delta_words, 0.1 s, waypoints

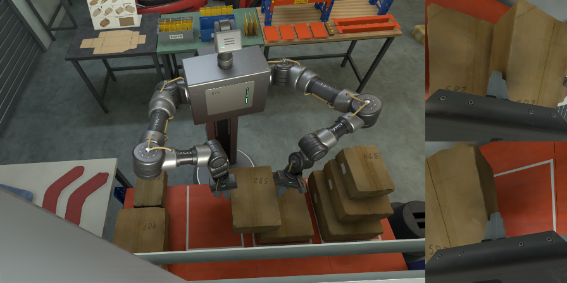R 6 1067 393, 19 94 -29, -98 17 -9, 0. L 228 1067 401, -32 90 -30, -95 -31 6, 0. Base. Camera 1318, -5 84 54, 100 6 0

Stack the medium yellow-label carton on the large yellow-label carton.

R right 85 up 6 away 23 ccw 1 tipright 3 L right 65 up 5 away 22 cw 1 tipleft 2 B500500500
